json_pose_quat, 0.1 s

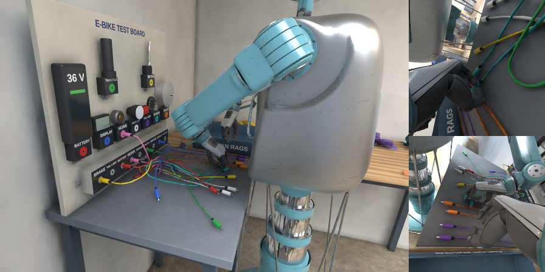R 316 -213 88, -18 -13 -98, 25 95 -17, 12, tips 17 28 106, 18 66 108, 6 43 74. L 321 -101 6, -3 -42 -91, 100 -5 -1, 1, tips 18 -33 104, 19 -56 101, 6 -43 71. Base. Camera -46 750 429, 44 -84 -30, -88 -47 4
{"right": {"position": [0.316, -0.213, 0.088], "rotation": [0.081, -0.132, -0.985, 0.077], "gripper": 0.012, "thumb": [0.017, 0.028, 0.106], "index": [0.018, 0.066, 0.108], "middle": [0.006, 0.043, 0.074]}, "left": {"position": [0.321, -0.101, 0.006], "rotation": [0.144, 0.707, 0.674, -0.158], "gripper": 0.001, "thumb": [0.018, -0.033, 0.104], "index": [0.019, -0.056, 0.101], "middle": [0.006, -0.043, 0.071]}, "base": [0.000, 0.000, 0.000]}

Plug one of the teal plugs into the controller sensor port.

{"right": {"position": [0.316, -0.214, 0.088], "gripper": 0.013, "thumb": [0.017, 0.027, 0.107], "middle": [0.006, 0.044, 0.075]}, "left": {"position": [0.322, -0.098, -0.004], "rotation": [0.145, 0.708, 0.674, -0.154], "gripper": 0.008, "thumb": [0.018, -0.031, 0.107], "index": [0.018, -0.060, 0.108], "middle": [0.006, -0.043, 0.074]}}
